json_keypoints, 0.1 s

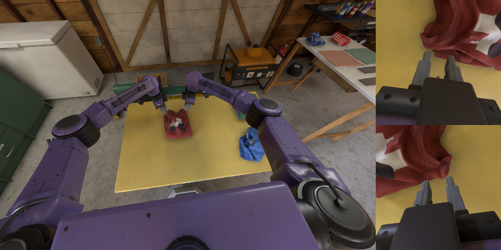R 627 -75 85, 5 18 -98, 100 -8 3, 28. L 627 66 84, 5 -18 -98, -100 -7 -4, 28. Base. Head -8 58. Camera 118 -10 687, 53 -7 -85, -14 -99 0
{"right": {"points": [621.2, -96.0, 202.9, 603.1, -72.6, 84.2, 651.2, -76.6, 85.9]}, "left": {"points": [621.3, 88.2, 202.3, 603.4, 64.6, 83.6, 651.1, 67.9, 85.4]}, "base": [0.0, 0.0, 0.000], "head": [-0.138, 1.011]}

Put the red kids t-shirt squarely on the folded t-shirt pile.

{"right": {"points": [618.3, -105.5, 212.2, 601.0, -75.5, 94.8, 647.7, -87.5, 94.7]}, "left": {"points": [618.5, 98.7, 212.5, 601.1, 68.6, 95.2, 647.7, 79.4, 95.3]}}
